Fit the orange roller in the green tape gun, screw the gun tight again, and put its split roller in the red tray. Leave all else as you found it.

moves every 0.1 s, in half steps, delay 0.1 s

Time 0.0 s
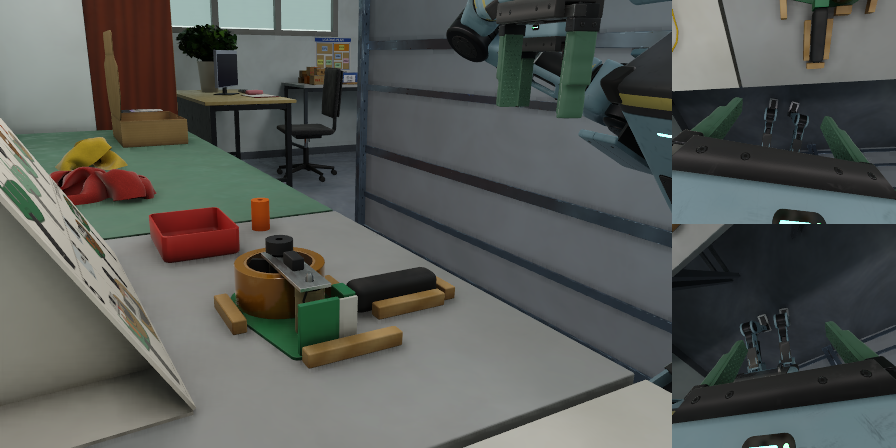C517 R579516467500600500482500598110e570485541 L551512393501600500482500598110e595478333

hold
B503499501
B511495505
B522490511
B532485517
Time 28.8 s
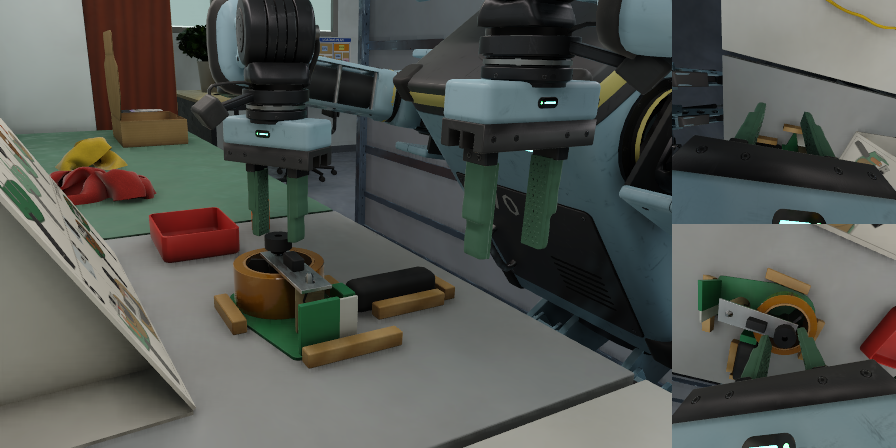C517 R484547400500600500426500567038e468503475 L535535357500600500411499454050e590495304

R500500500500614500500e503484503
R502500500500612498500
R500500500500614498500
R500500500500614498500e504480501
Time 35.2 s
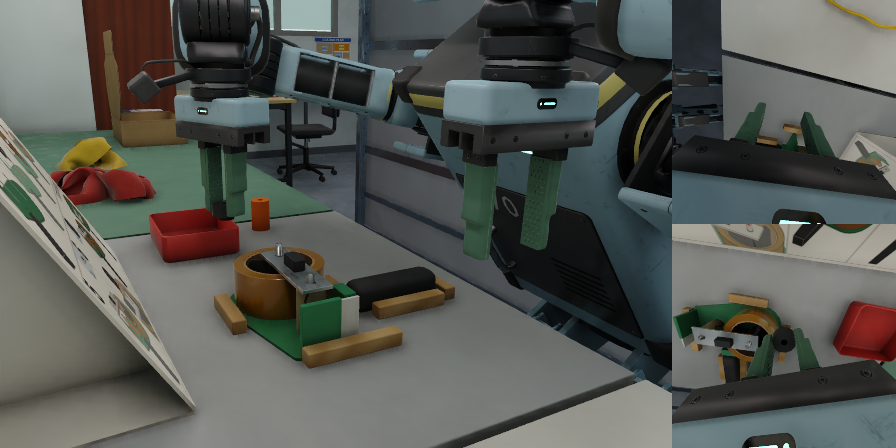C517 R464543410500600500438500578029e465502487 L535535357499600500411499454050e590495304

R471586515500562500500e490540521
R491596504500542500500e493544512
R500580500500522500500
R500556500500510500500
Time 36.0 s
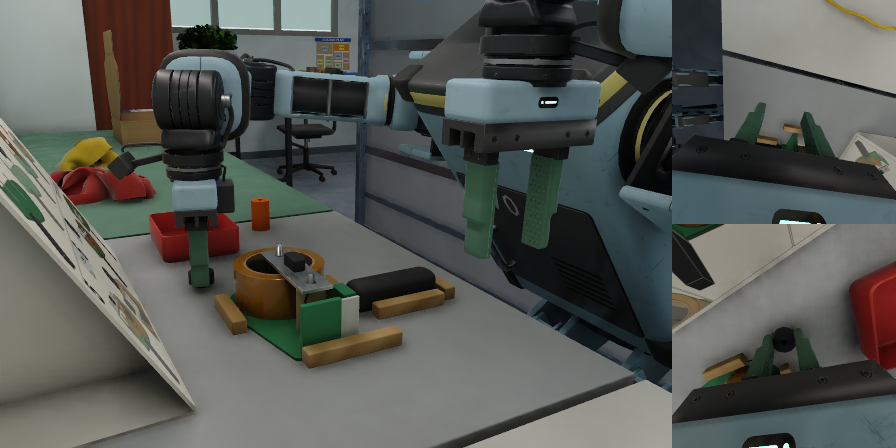C517 R458566413499600500477499597029e463512490 L535535357500600500411499454050e590495304

R500508500500500498513
hold
R500506500500500500500
hold
R502486500
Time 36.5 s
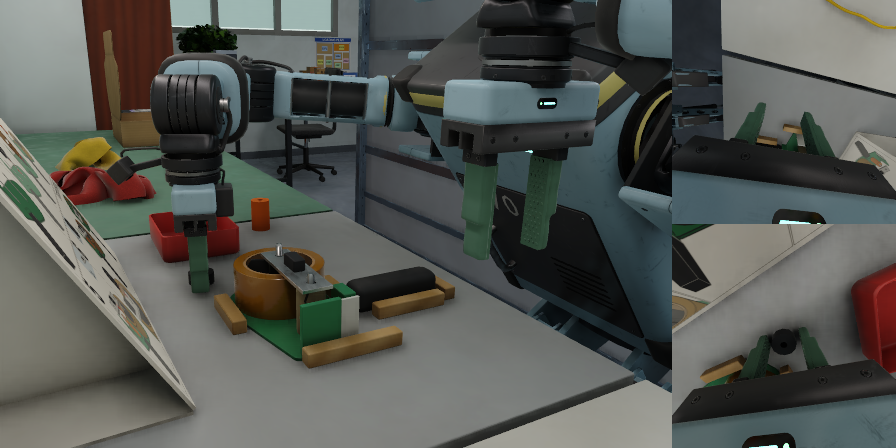C517 R458567413500600500477500597042e463513490 L535535357500600500411499454050e590495304

R502466500
R500444500500506500500
R498426500500518500500
R503416497500530500500
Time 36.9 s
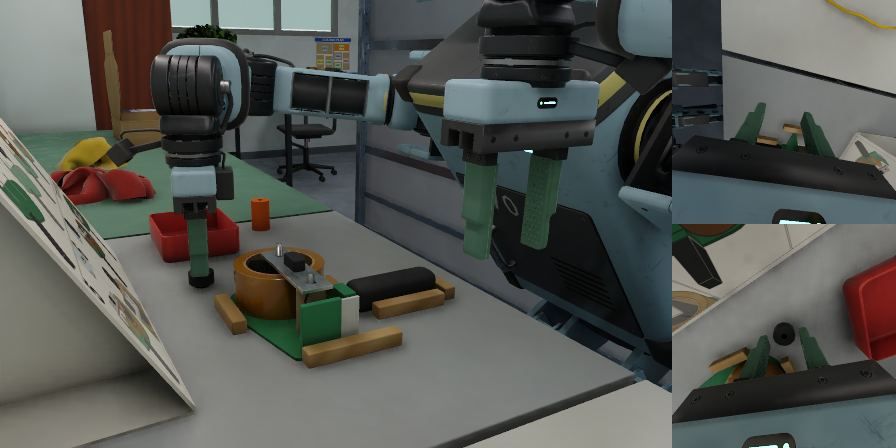C517 R458558413500600500481500598042e464507490 L535535357500600500411499454050e590495304

R512416491500538500500
R530434479500550500500e513454476
R553462463500568500500
R573486450500580498500e519464448
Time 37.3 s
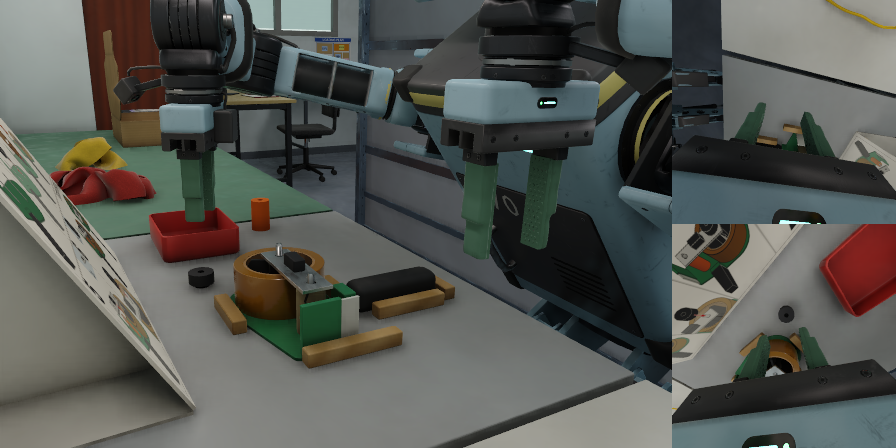C517 R463542409499600500515500599042e466498485 L535535357500600499411499454050e590495304

R581496442500586498500e523466441
R585500441500588500500e527470438
R581502444500584498500e527478440
R567502453500572498500
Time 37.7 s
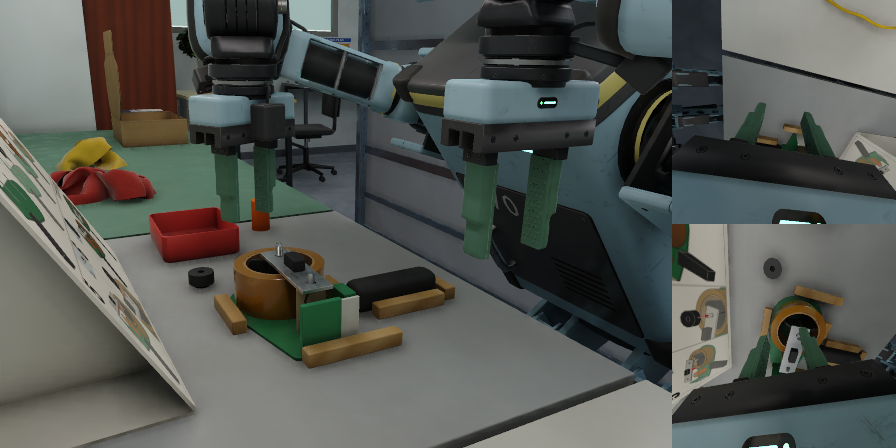C517 R481541397499600500571500570042e472492472 L535535357500600500411499454050e590495304

R544510469500550498500
R523514484500526500500
R509512494500510500500
R503506497
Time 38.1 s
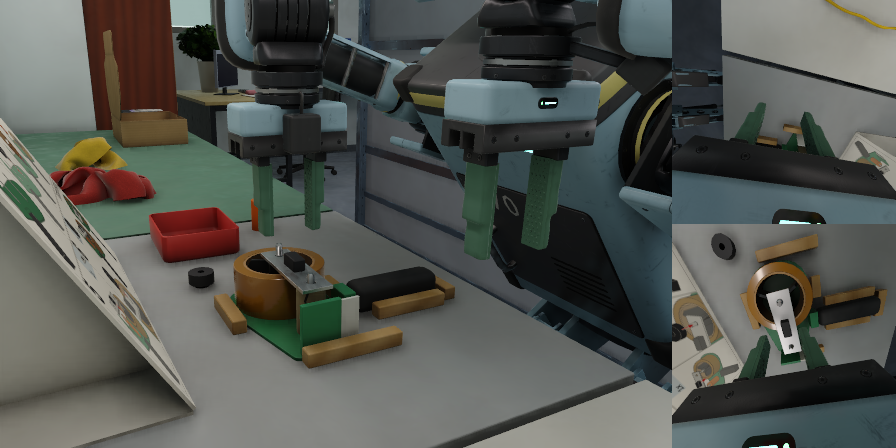C517 R489543391500600501590500544042e474491466 L535535357500600500411499454050e590495304

hold
hold
R500520502500498500488
R502538501500496500500
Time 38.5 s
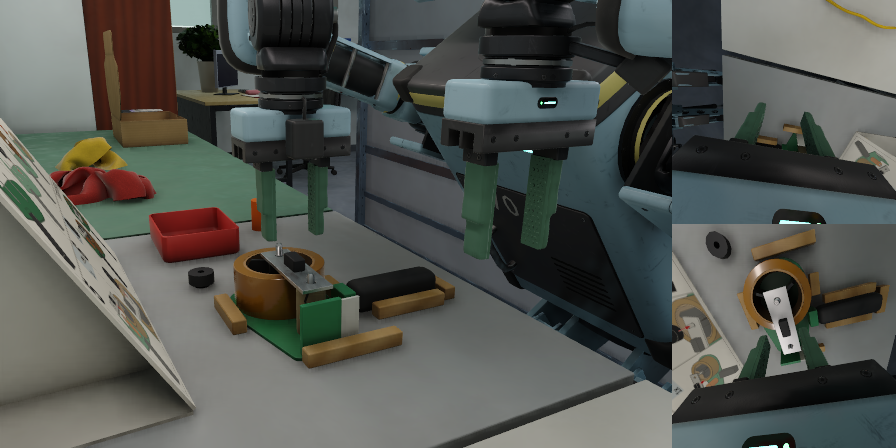C517 R489544390500600500590500544042e474492466 L535535357500600500411499454050e590495304

R502542501500496500500
R502534500500496500500
R500520500
hold
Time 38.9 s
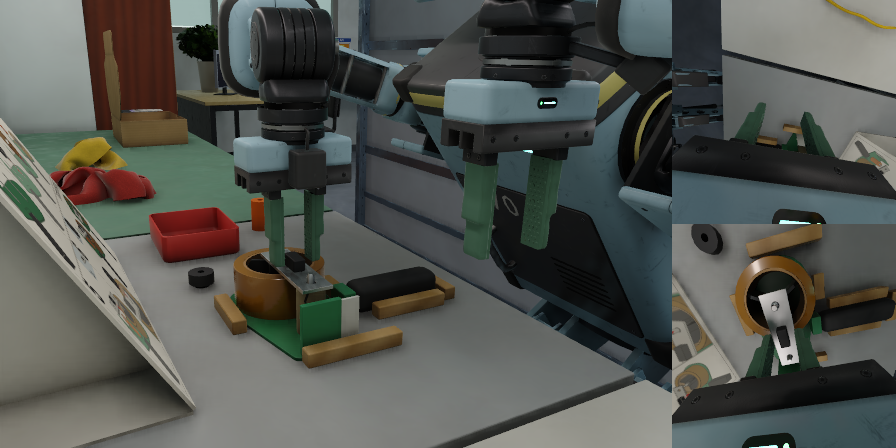C517 R490552391500600501589500546030e473496466 L535535357500600500411499454050e590495304

hold
R500500500500500498470
hold
hold
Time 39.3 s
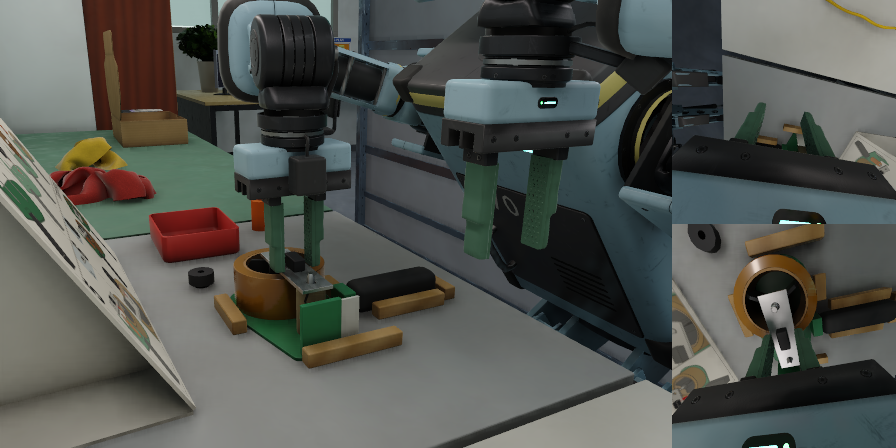C517 R490552391501600500589499547016e473496466 L535535357500600500411499454050e590495304

hold
R500496500
R500482500
R500468500
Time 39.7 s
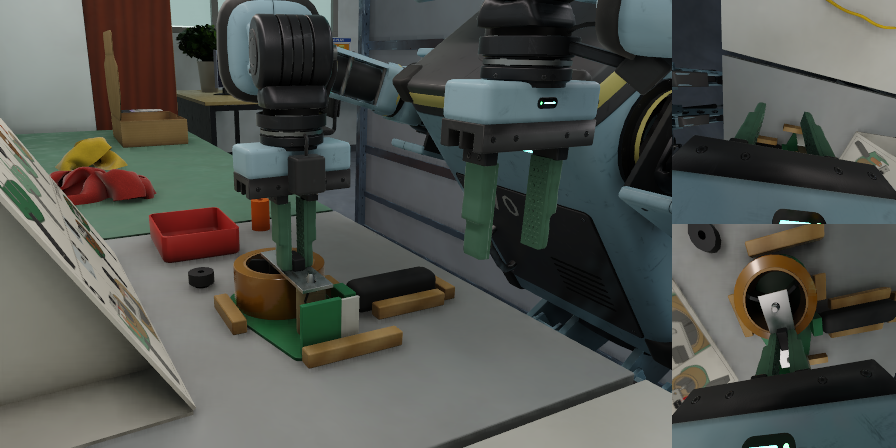C517 R490551390501600500589499547013e473495466 L535535357500600500411499454050e590495304

R500466500
R500470500
R500482500
R500494500500500502500
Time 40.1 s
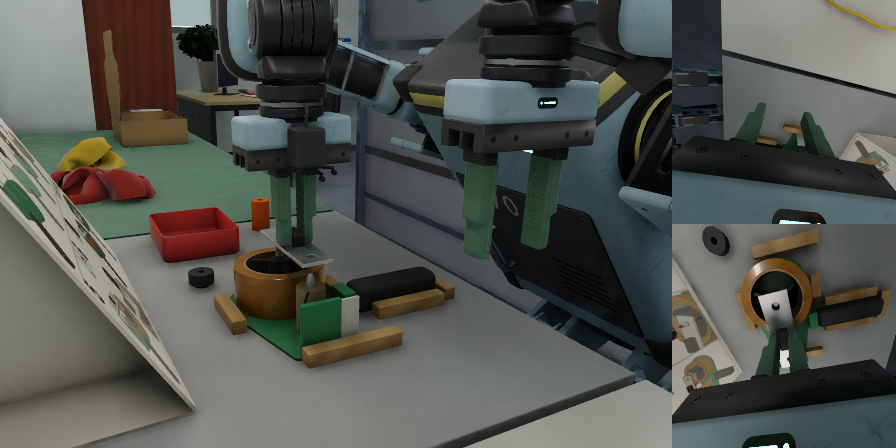C517 R490545391501600500589499547013e474492466 L535535357500600500411499454050e590495304

hold
hold
R505492513
R511484528
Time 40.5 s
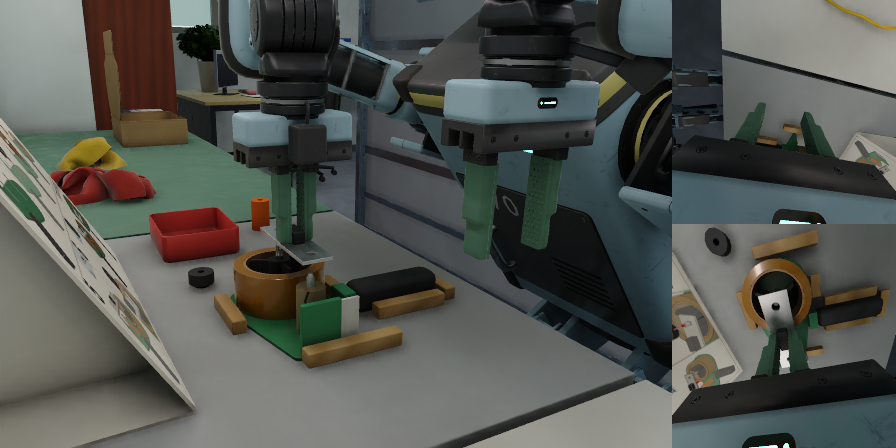C517 R490544392500600501588500547013e474492467 L535535357500600500411499454050e590495304

R521486553
R530496575e484484561
R537500596e482482580
R541500605
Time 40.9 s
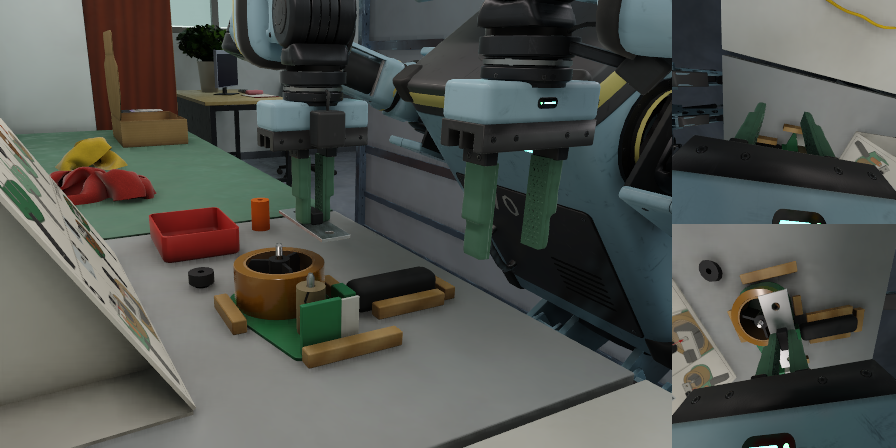C517 R496542407499600500588501547013e471488480 L535535357500600500411499454050e590495304

R541502603
R539510596
R531534579501500498500
R521562555
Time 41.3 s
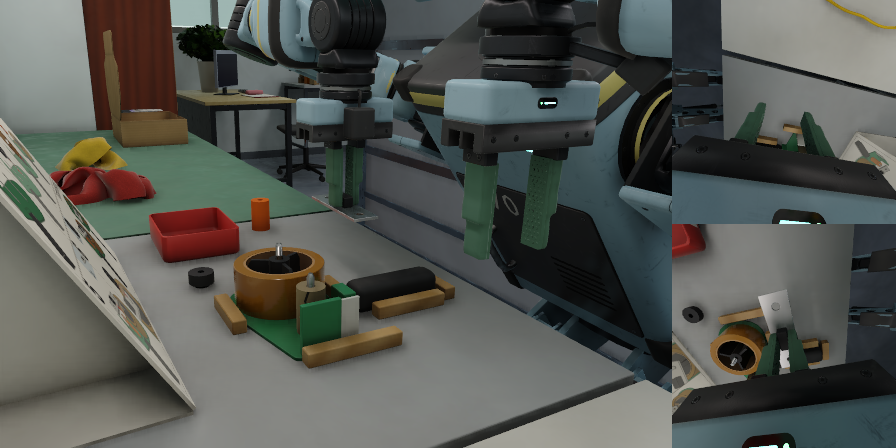C517 R504545427499600500588501547013e468489495 L535535357499600500411499454050e590495304

R513584528e486540509
R504588509e488538494
R502572501
R502548500
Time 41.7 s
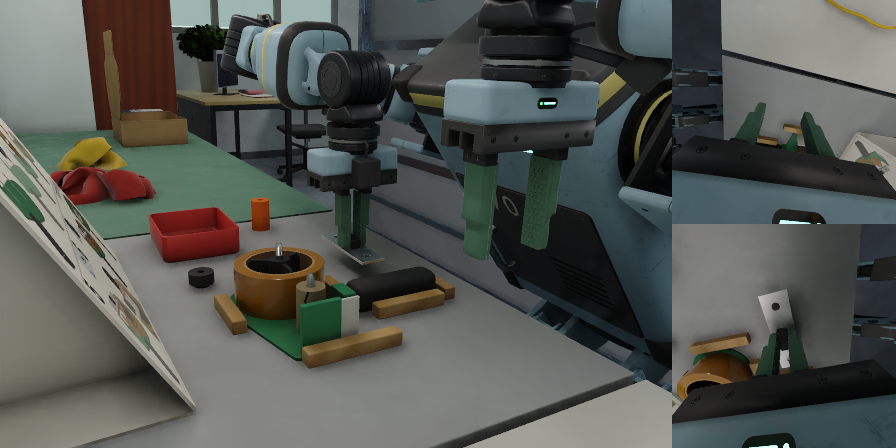C517 R506563430500600500588500547013e465497495 L535535357500600500411499454050e590495304

R500524500
hold
hold
hold
R500502500502500500519
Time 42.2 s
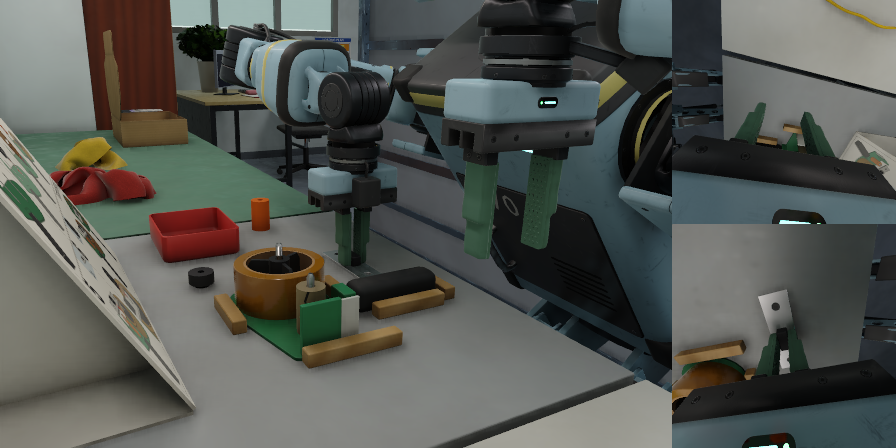C517 R506566430500600500588500547013e465499495 L535535357500600500411499454050e590495304

hold
hold
hold
R498488500 L487500507500500500497
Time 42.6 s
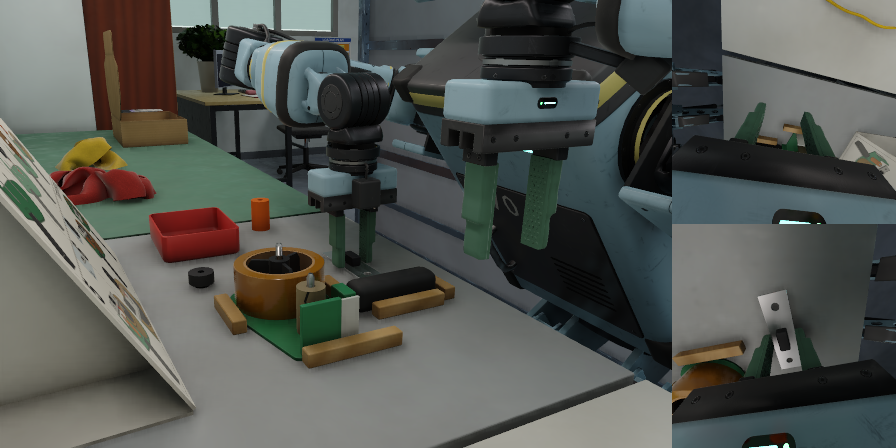C517 R506566430500600500588500547032e465499495 L535535357500600500411499454050e590495304

R498468500 L462500521
R498448500 L433500538
R498434500 L410500554
R489434513500500500516 L397500561e388470547
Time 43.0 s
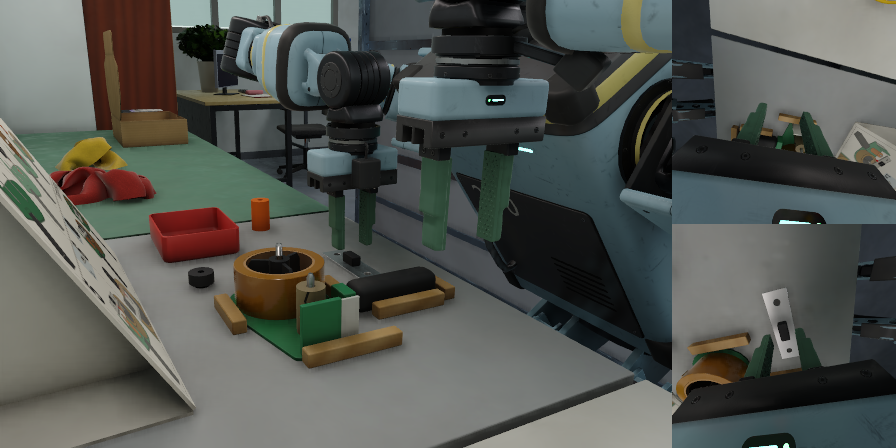C517 R506556430500600500588500547032e466494497 L522535365500600499411500454047e574491308

R472444531 L392500564e390472557
R455462552 L396510564e399484559
R438484570e509510601 L405532557
R429498580e514522614 L428546542
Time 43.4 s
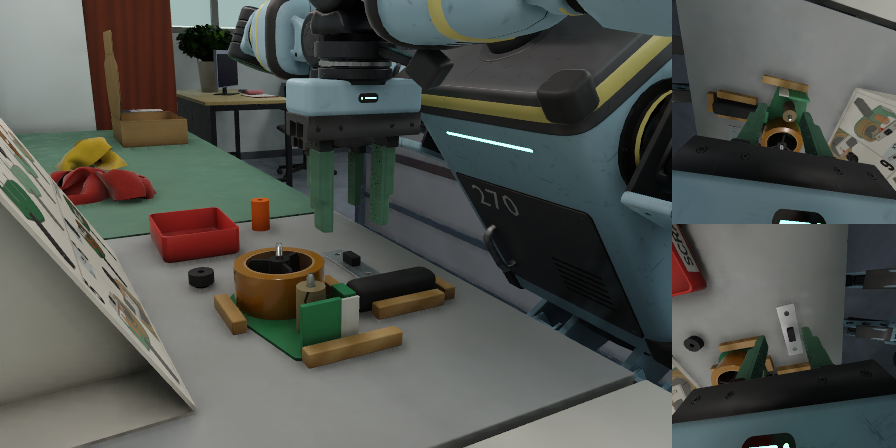C517 R496547441500600500588500547048e468493513 L500539379500600500411500454047e552488321

R424500586e521532616 L456546525
R424500586500500502500e530532610 L480532511
R420500589e537534606 L493516504
R425500583e539530587 L498506500
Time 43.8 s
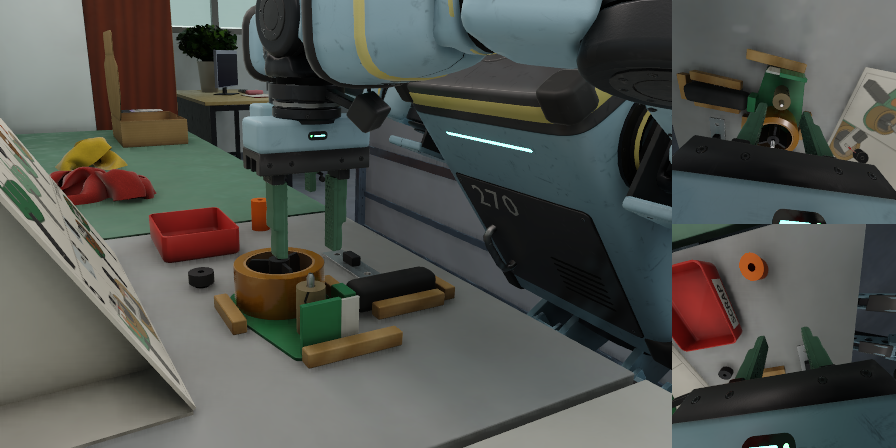C517 R479547461500600500588500547048e475500538 L494546383500600500411500454047e546491324

R433500573
R449504555
R468512532500502502500
R485516516
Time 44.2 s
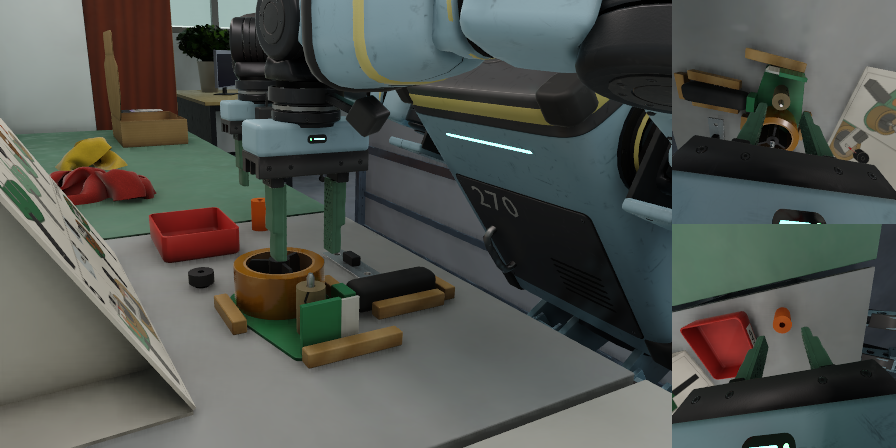C517 R468549473500600500589500546048e481505549 L494546383499600500411499454047e546491324

R493510506
hold
hold
hold
R503524497 L506518501500498500497
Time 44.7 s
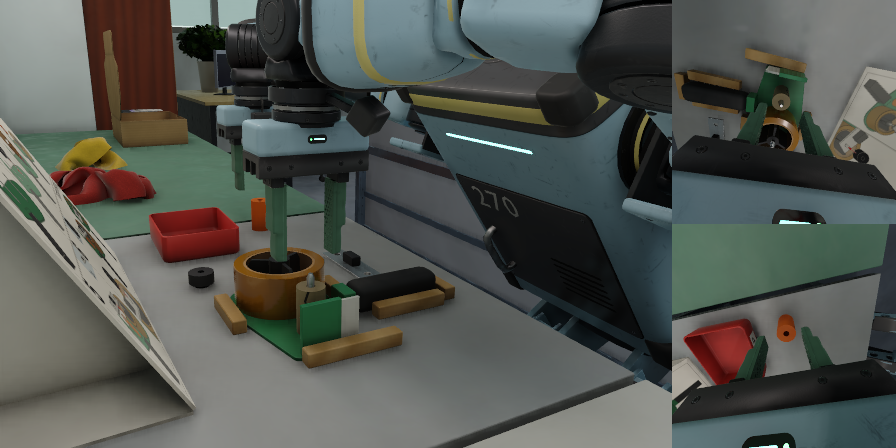C517 R468550474500600500589500546048e481506550 L494546382500600500411499454047e546491324

R507548494 L511536502
R505554497 L507552503500498498500
R502546500 L502556501
R500526500 L500550500
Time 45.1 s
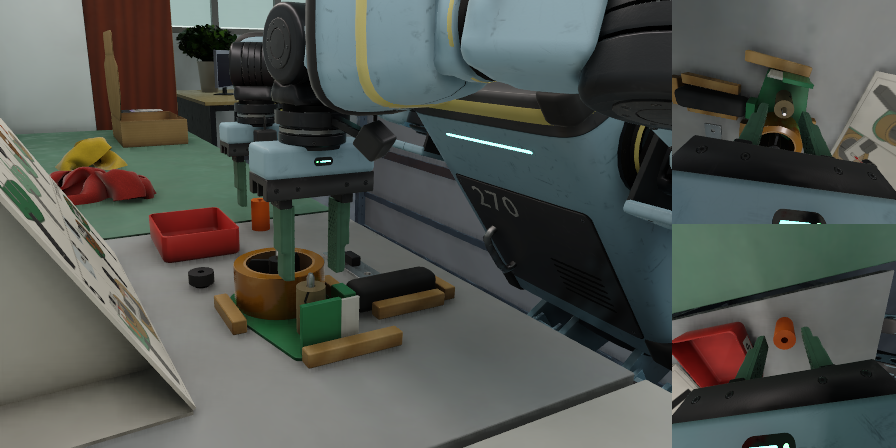C517 R468559474500600501589500546048e481510550 L495555383500600499412500453044e545496323

L500534500
R502500500 L500518500
hold
hold
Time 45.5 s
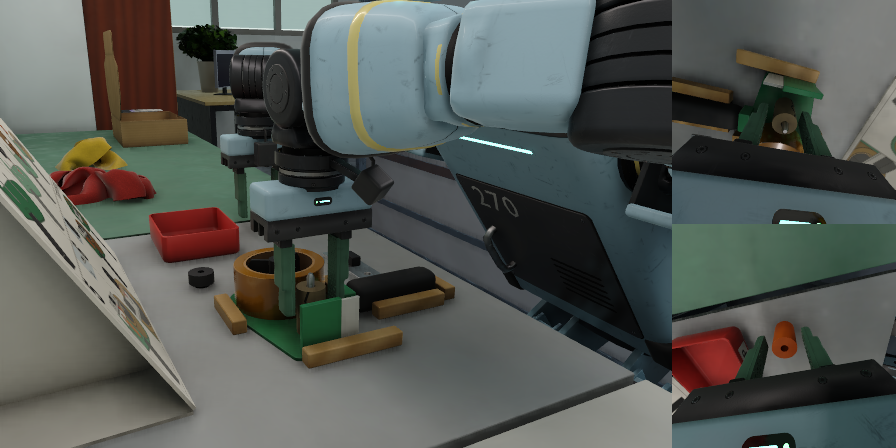C517 R469561473500600500589500546048e481510550 L495561383500600499412500453044e544499323

R500500500500500498460 L500500500500500500460
R500500500500500498460 L500500500500500500460
R500500500500500500460 L500500500500500500461
R500500500500500500469
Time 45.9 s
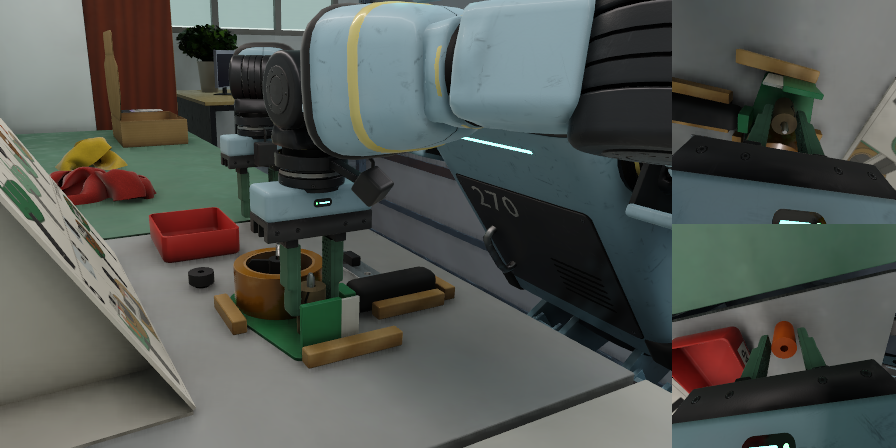C517 R469561473500600500589500546029e481510550 L495561383500600499412500453029e544499323

R500496500 L500496500
R500478500e502486500 L500480500
R498458500e501480498 L500460500
R498438500e501476494 L502440500
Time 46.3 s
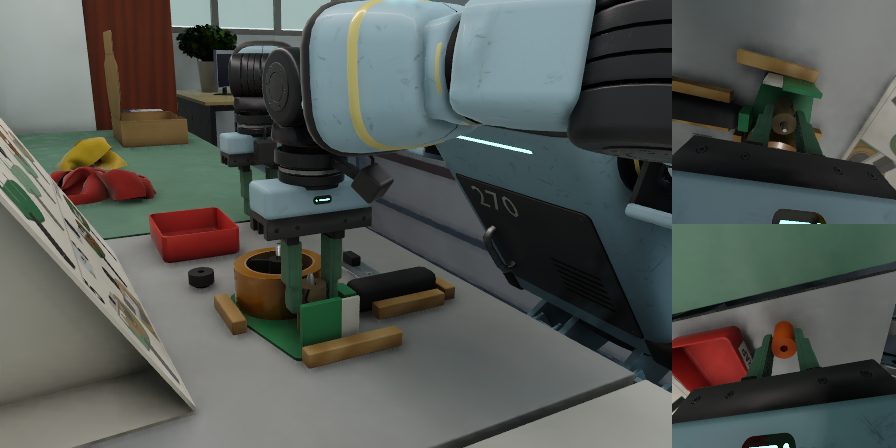C517 R468558473500600500589500546029e481508550 L495558383500600500412500453029e545496323

R500428500e500472492 L502430500
R500432500 L502434500
R500448500500500502500 L500448502
R500472500 L500472502
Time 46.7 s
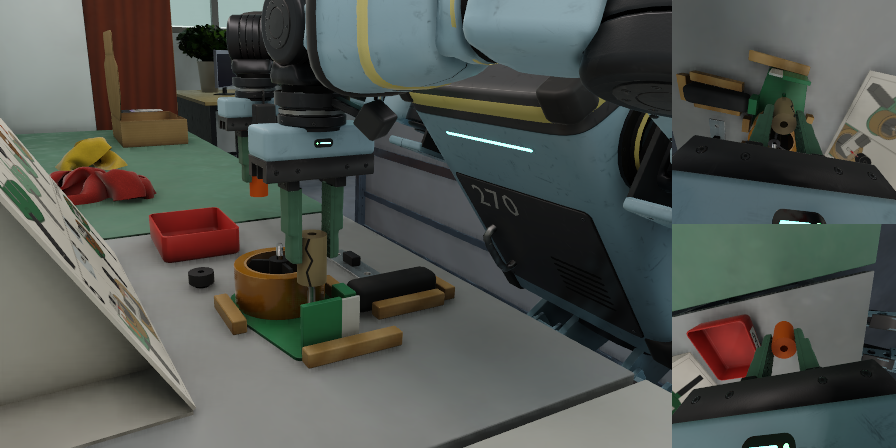C517 R468545473500600500589500546029e481504549 L496545383500600500412500453029e546491324

R500490500
hold
hold
R503490487 L514492482
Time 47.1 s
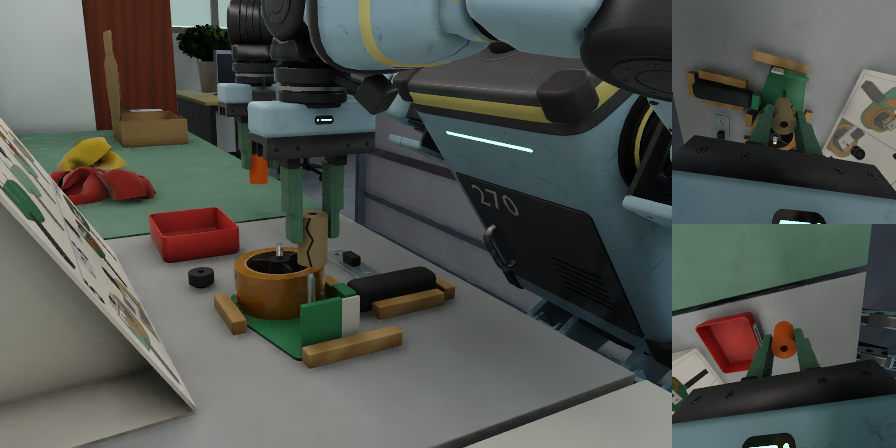C517 R468541473500600500589500546029e481502548 L496542383500600499412500453029e546490324

R509482469 L532484462e542494470
R518486438 L552482441e567496453
R526496412 L565484425e584506445
R533500394 L573490417e594514445
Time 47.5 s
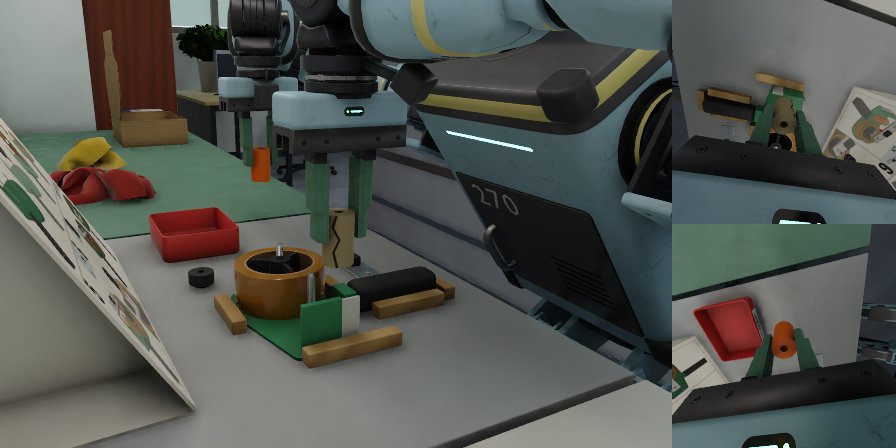C517 R472539461500600500589500546029e475498537 L506538371500600499412499453029e560490315

R533500385 L575496417e601522448
R536500381 L576500414e608528452
R536500381500500498500 L574502415e606530463
R536500381 L571500420
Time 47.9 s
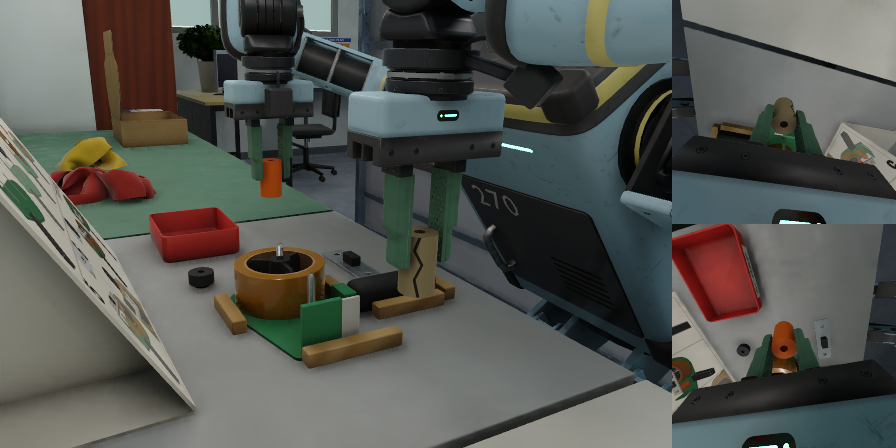C517 R478539438500600501589500546029e469493518 L520538354500600500412500453029e576494307

R534500381e502478378 L565500427500500500500
R534500383 L551500445
R536498381 L534500463
R533500379 L514500482
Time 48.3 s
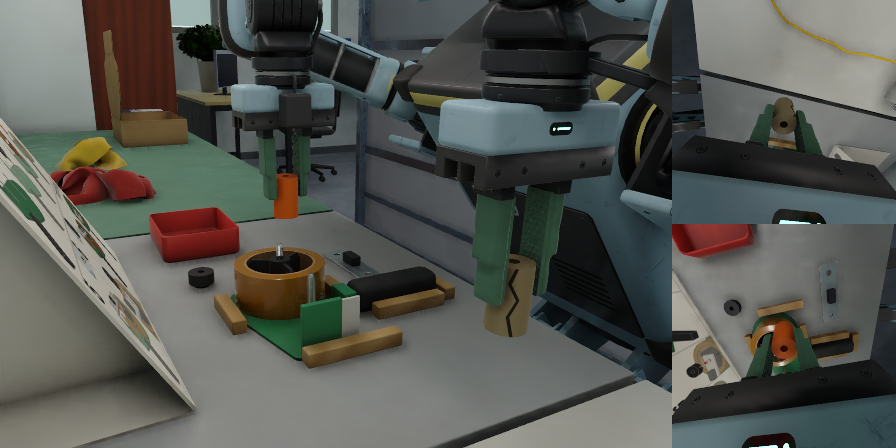C517 R487539408500600501589499546029e470488483 L533538339499600500412499453029e599502302

R532500384 L503500495
R529500395
R525500412
R515506443e527500450
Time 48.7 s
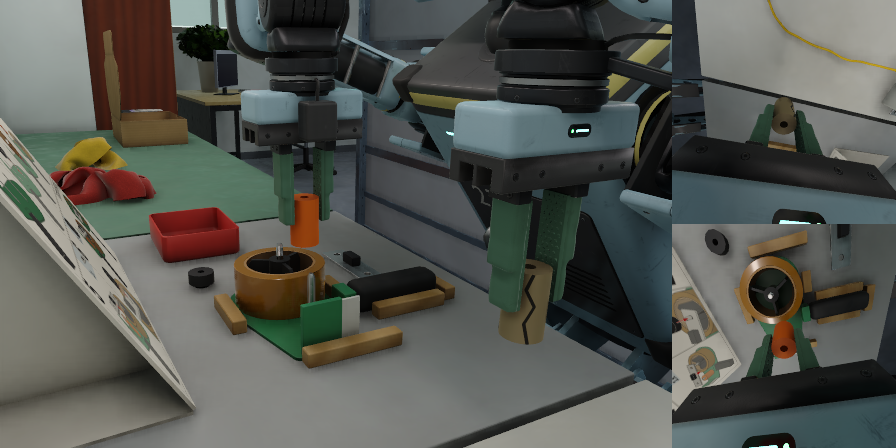C517 R494539385501600501589499546029e478489461 L533538338500600500412500453029e599502302

R506514472
R500512490
R499508494
R499504496
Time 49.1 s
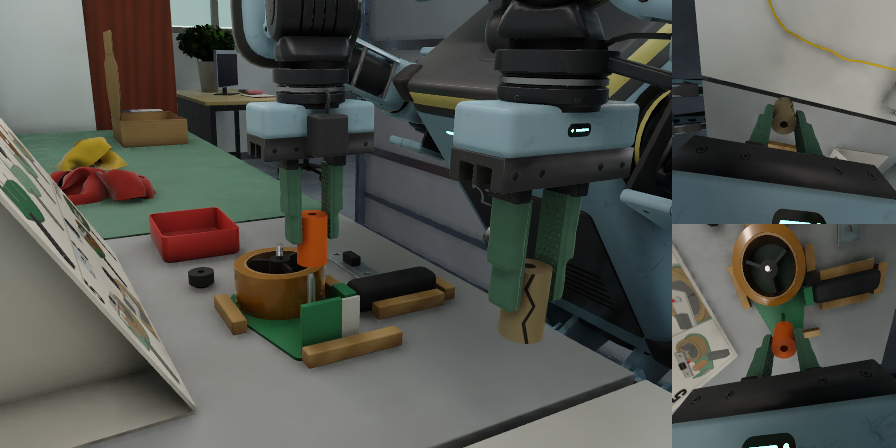C517 R495542381500600500589500546029e480490457 L533538339500600500412500453029e599502302

hold
hold
R498506500
R496512501
R498520500
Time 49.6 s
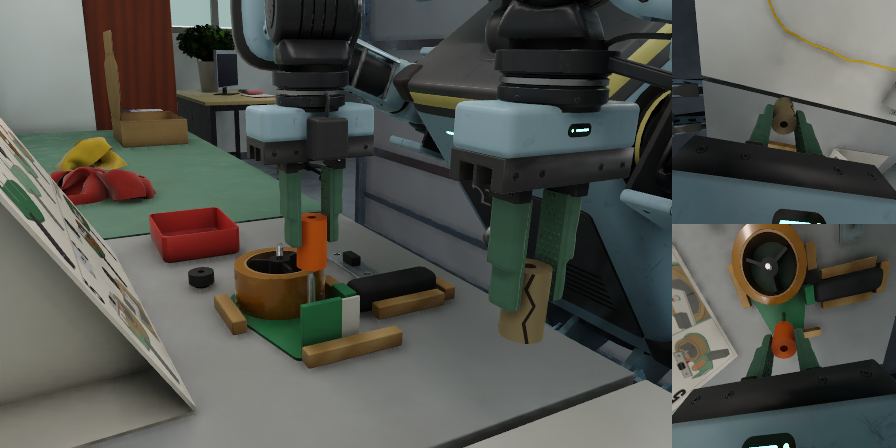C517 R495543381500600500589500546029e479491457 L533538339500600500412500453029e599502302

R500524500
R500534502
R500546498
R500554498
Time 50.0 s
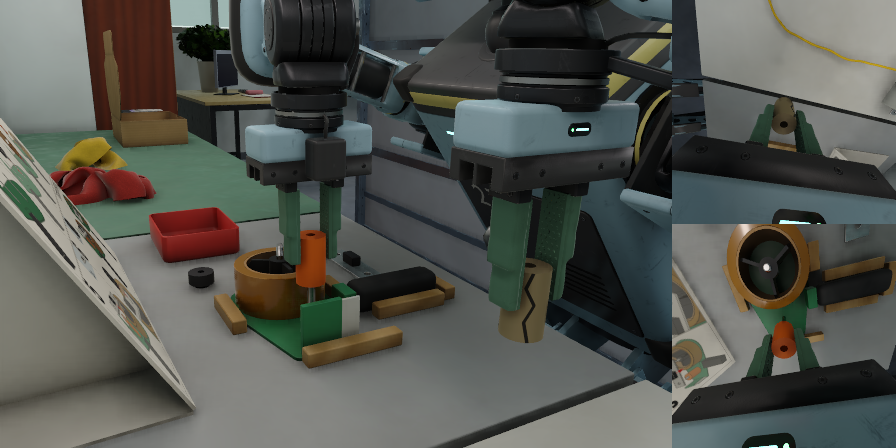C517 R494549381500600501589500546029e478495457 L533538339500600500412500453029e599502302

R500554498
R500544498
R500530498
R500516498
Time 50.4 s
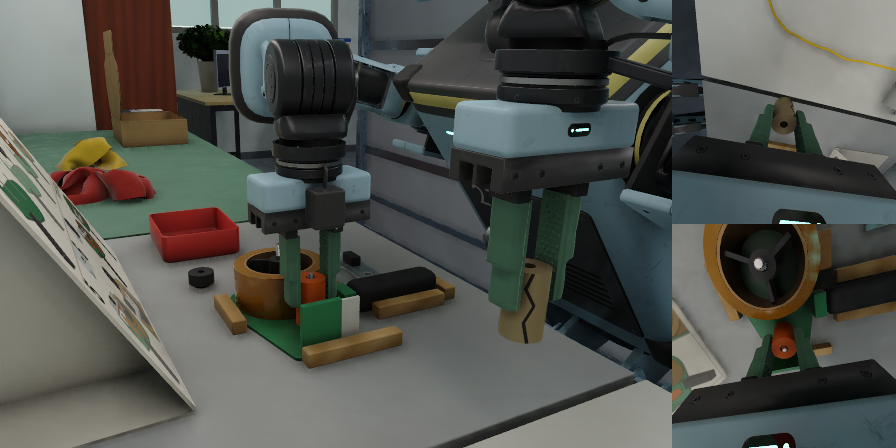C517 R494560381500600501589500546029e477500456 L533538339500600500412500453029e599502302

hold
hold
R500504498500500500514
hold
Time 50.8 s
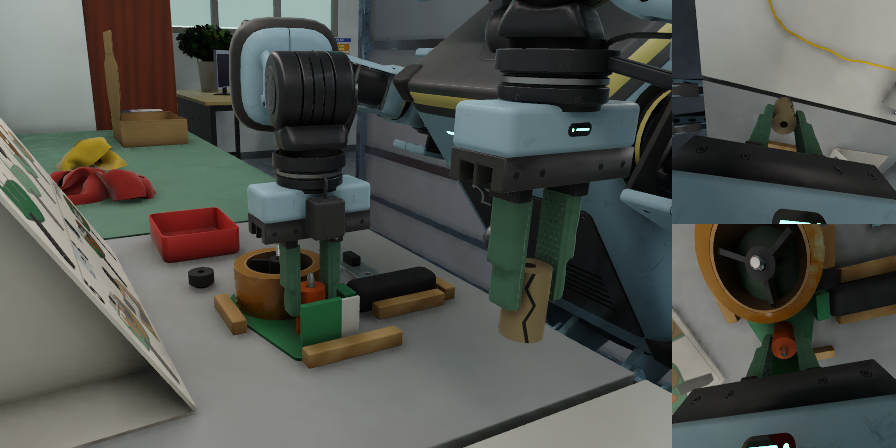C517 R494561381500600500589500546036e477500457 L533538339500600500412500453029e599502302

hold
hold
R502496500
R500482500
R500464500
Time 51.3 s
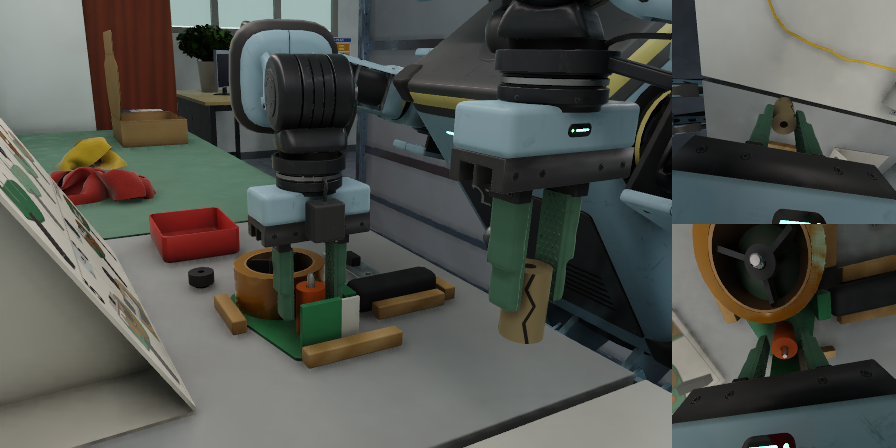C517 R494561381500600500589500546043e477500456 L533538339500600500412500453029e599502302

R500446500
R500438502500500500493
R504442516
R506454536
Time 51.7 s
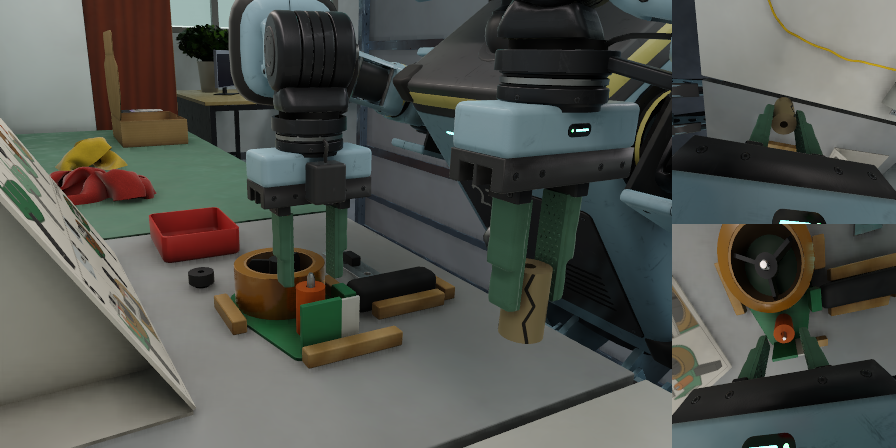C517 R494550381500600500589500546040e478495457 L533538339500600500412500453029e599502302

R512474561e482472554
R518492584
R524500601
R526502611
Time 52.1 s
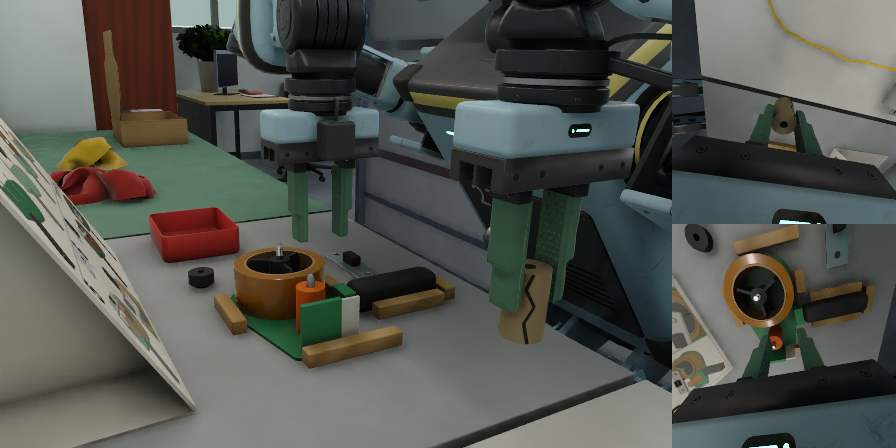C517 R498544396500600500589500546036e473489473 L533538339500600500412500453029e599502302

R525500615
R525500615
R523504599e492492580
R519510580
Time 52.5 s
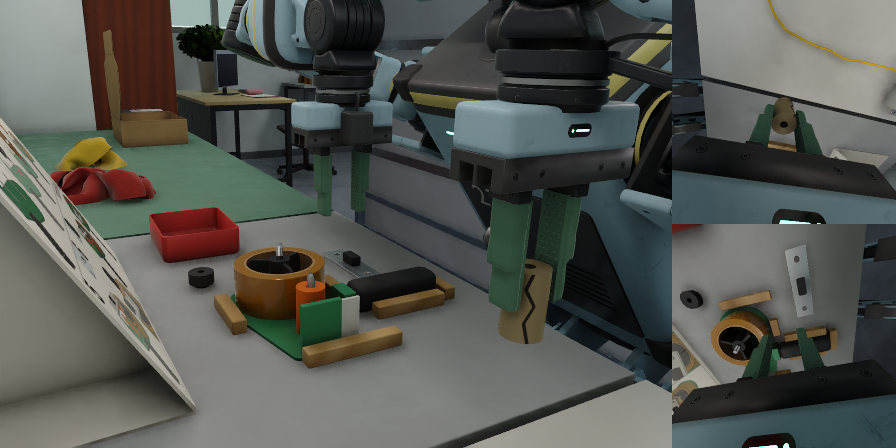C517 R503544420500600499589501546036e469487492 L533538339500600500412500453029e599502302

R512528551
R506548525
R503552512
R501542504
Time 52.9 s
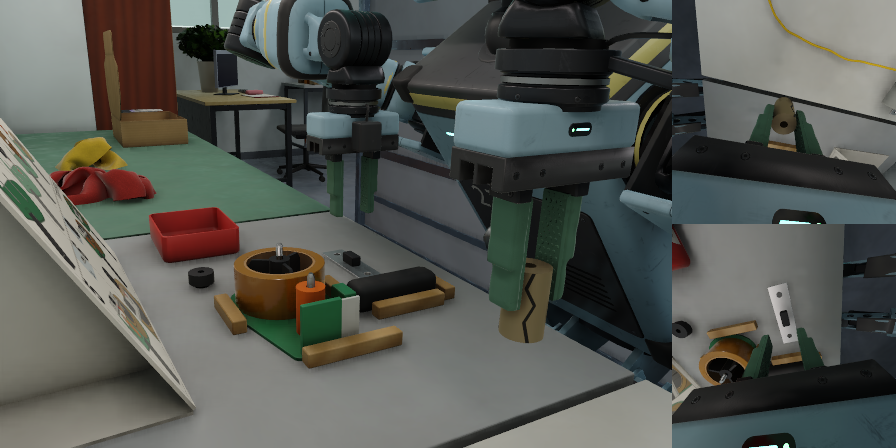C517 R506551430500600500589500546036e467492497 L533538339500600500412500453029e599502302

R500524500
R500510500
hold
hold
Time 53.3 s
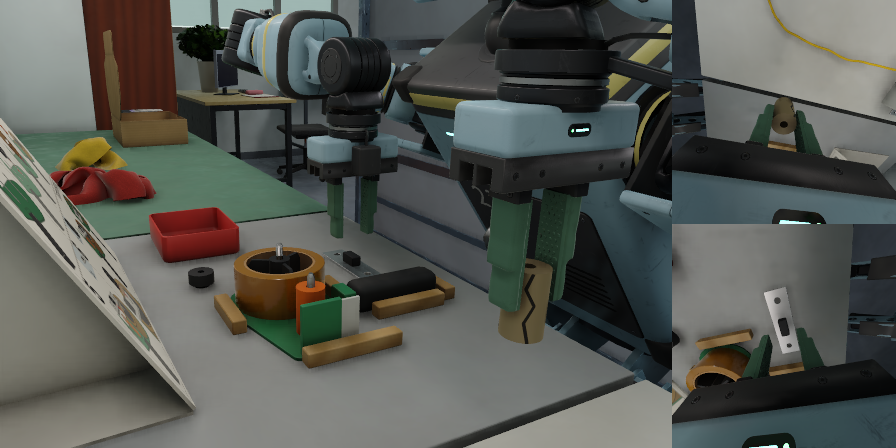C517 R506556430500600500589500546036e466494497 L533538339500600500412500453029e599502302

hold
R500522500500498500494
R500544500
R502548500e495520489
R502536500
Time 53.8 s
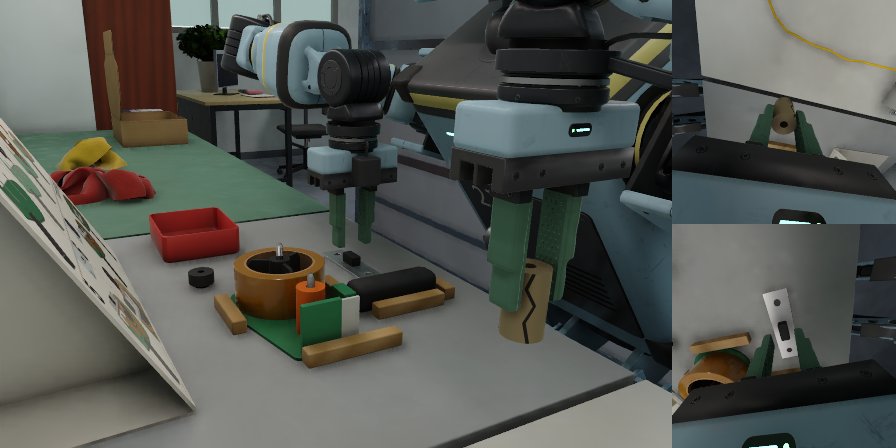C517 R506562430500600500588500547030e465497495 L533538339500600500412500453029e599502302

R500522500
R500508500500500500470
hold
L500500500
